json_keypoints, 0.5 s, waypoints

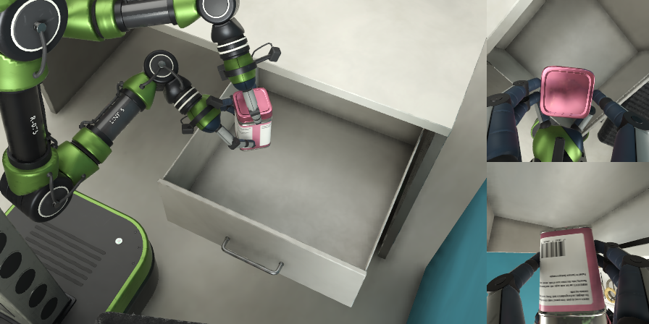R 363 -455 241, 45 -65 -62, 82 57 -1, 67, tips 0 -41 144, 12 43 147, -12 44 147. L 371 -464 329, 15 -16 -98, -77 -64 -1, 75, tips 0 44 145, 12 -47 146, -12 -48 146. Camera -309 -800 1213, 50 26 -83, 46 -89 -1
{"right": {"points": [309.6, -377.9, 315.5, 327.6, -480.2, 241.4, 398.9, -430.3, 240.9], "thumb": [0.0, -41.1, 144.4], "index": [11.5, 42.6, 146.6], "middle": [-11.5, 43.5, 146.7]}, "left": {"points": [353.1, -444.4, 445.8, 334.5, -494.6, 328.4, 407.1, -433.6, 329.1], "thumb": [0.0, 44.4, 144.7], "index": [11.5, -47.4, 146.3], "middle": [-11.5, -47.7, 146.1]}}

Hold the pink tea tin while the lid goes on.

{"right": {"points": [309.5, -377.9, 315.9, 333.3, -476.1, 241.7, 392.9, -434.5, 241.4], "thumb": [0.0, -6.9, 134.7], "index": [11.5, 14.4, 140.7], "middle": [-11.5, 13.3, 140.7]}, "left": {"points": [353.0, -446.0, 439.7, 340.0, -491.9, 322.6, 401.1, -440.5, 322.9], "thumb": [0.0, 8.8, 135.9], "index": [11.5, -16.4, 141.4], "middle": [-11.5, -17.7, 142.1]}}
